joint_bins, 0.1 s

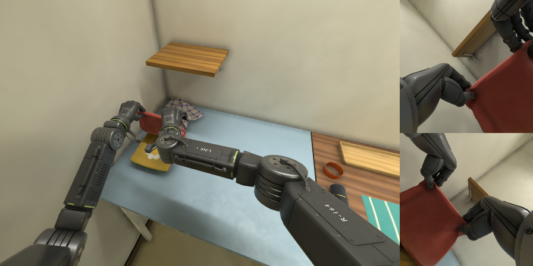R joints 63 -7 -89 65 -23 -63 84, 640 165 195, 74 1 -68, 65 26 71, 1, tips 12 28 103, 18 41 105, 4 42 107, -11 39 103, -24 40 91. L joints 18 23 -4 93 28 -25 -3, 665 287 195, 73 -8 -68, -67 7 -74, 1, tips 14 -28 104, 18 -42 105, 3 -41 107, -10 -39 103, -23 -40 92. Torso joints 774. Base. Camera 135 9 646, 69 6 -72, 9 -100 0

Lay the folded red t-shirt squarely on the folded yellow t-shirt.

127 128 127 129 127 127 128 0 128 128 128 128 128 128 128 128 128 128 128 128 128 128 128 126 129 128 129 129 130 128 0 128 128 128 128 128 128 128 128 128 128 128 128 128 128 128 128 128 128 128
